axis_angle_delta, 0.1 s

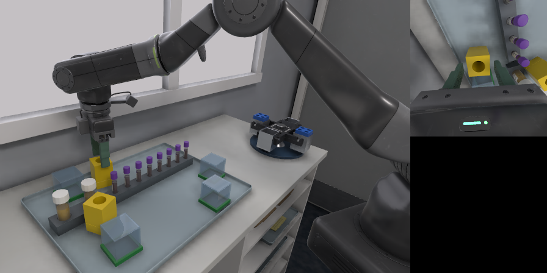R 518 534 907, 0 0 -100, -98 -21 0, 60. Base. Camera -130 561 1264, 81 -41 -42, -41 -91 8

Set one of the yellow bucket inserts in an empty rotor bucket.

position: 0.0 0.0 -0.7
base: 0.0 0.0 0.0
